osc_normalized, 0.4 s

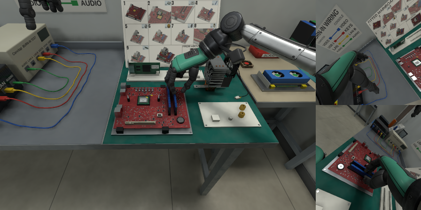R 581 -81 73, 0 8 -100, 0 100 8, 16, tips 15 33 124, 24 63 126, 6 64 127, -10 40 66, -21 40 59. L 572 233 297, 0 0 -100, -100 0 0, 96, tips 15 12 123, 21 -106 124, 4 -106 125, -12 -107 122, -28 -104 102. Base. Camera 191 -2 402, 70 -2 -72, -2 -100 1

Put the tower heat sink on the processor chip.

[-0.002, 0.001, 0.062, 0.000, 0.000, -0.007, 0.55, 0.000, -0.032, -0.002, 0.000, 0.028, -0.003, 0.000, 0.025, -0.009, 0.000, 0.000, 0.000, 0.000, 0.000, 0.000, 0.000, 0.000, 0.000, 0.000, 0.000, 0.000, -1.00, 0.000, 0.000, 0.000, 0.000, 0.000, 0.000, 0.000, 0.000, 0.000, 0.000, 0.000, 0.000, 0.000, 0.000, 0.000, 0.000, 0.000, 0.000]
